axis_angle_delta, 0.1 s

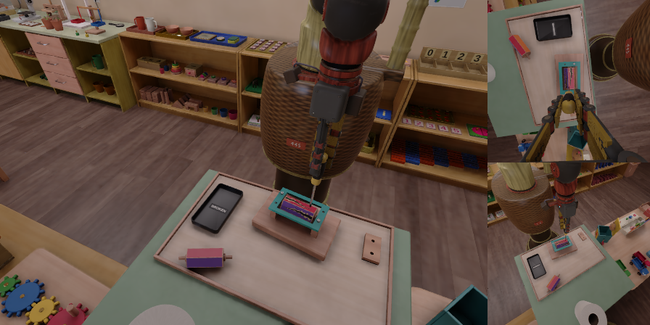R 410 108 953, 0 0 -100, -100 6 0, 24. Camera 853 170 1312, -67 -36 -65, -47 88 0

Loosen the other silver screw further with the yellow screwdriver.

position: -0.5 -0.9 0.1; rotation: 0.00 0.00 -1.00 28.5; gripper: 1.5
